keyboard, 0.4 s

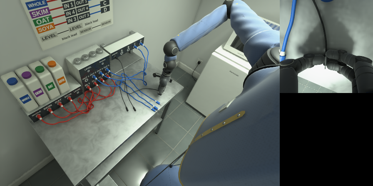R 244 894 759, -1 100 0, 32 1 95, 3, tips 0 -15 158, 15 8 160, -15 12 159. Base. Camera 898, 8 77 63, 100 -10 0

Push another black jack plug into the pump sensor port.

> z23 thumb 0 -10 2 index 0 10 1 middle 0 8 1
